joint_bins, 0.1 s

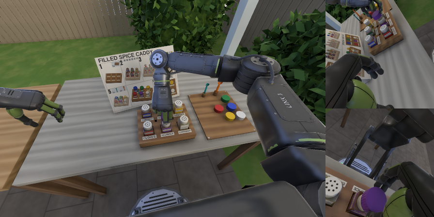R joints 90 23 -94 81 124 -101 -112, 408 -89 139, -1 -1 -100, -99 13 1, 43, tips 15 13 125, 23 71 125, 6 71 125, -10 43 56, -22 42 51. L joints 75 76 -64 98 120 -83 -57, 412 333 211, -1 0 -100, -17 99 0, 61, tips 15 -9 125, 24 -85 126, 6 -85 125, -10 -40 66, -21 -39 60. Torso joints 450. Base. Head -11 50. Camera 99 -13 566, 63 -12 -77, -19 -98 0

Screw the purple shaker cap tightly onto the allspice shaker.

126 128 128 130 126 131 129 75 128 128 128 128 128 128 128 128 128 128 128 128 128 128 128 128 128 128 128 128 128 128 162 128 128 128 128 128 128 128 128 128 128 128 128 128 128 128 128 128 128 128 128 128
